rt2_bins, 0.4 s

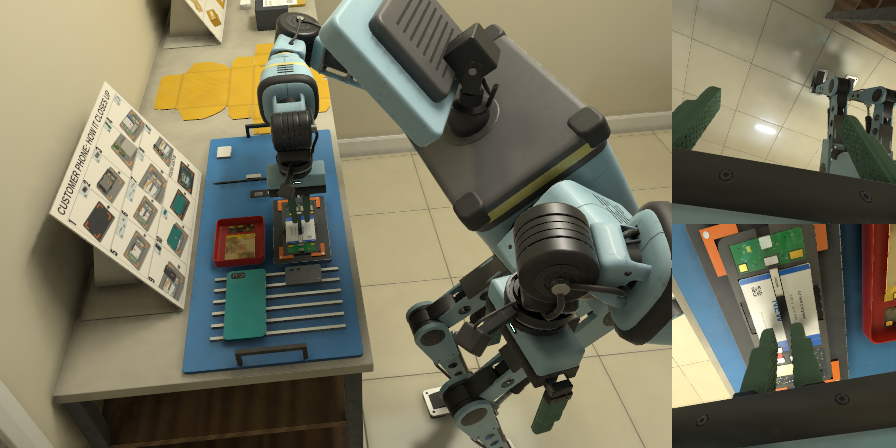R 422 -147 871, 0 0 -100, 98 -18 0, 14. L 279 426 1066, 0 0 -100, 0 -100 0, 110. Base. Camera 558 736 1662, -17 -72 -68, -96 27 -4

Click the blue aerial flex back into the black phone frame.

0 97 69 134 128 128 128 223 128 128 128 128 128 128 0 128 128 128
